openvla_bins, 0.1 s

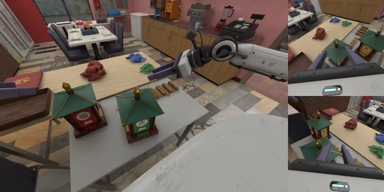R 42 -100 466, -76 17 63, 40 -65 65, 46. L -404 -24 325, 21 -15 97, 96 19 -18, 80. Base. Head -32 45. Camera 609, 0 -71 -71

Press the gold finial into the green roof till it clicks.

done
